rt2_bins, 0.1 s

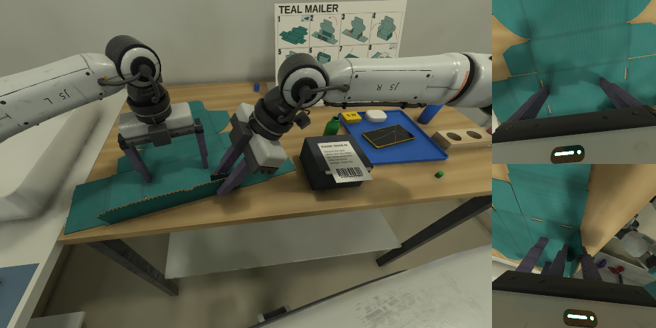R 412 -50 41, 9 51 -86, -99 -3 -13, 31. L 503 45 15, 1 0 -100, 3 -100 0, 128. Base. Head -17 49. Camera 143 -23 403, 63 -19 -75, -29 -96 0

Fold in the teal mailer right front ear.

0 130 126 128 128 128 128 160 128 128 128 128 128 128 0 128 128 128 128 128
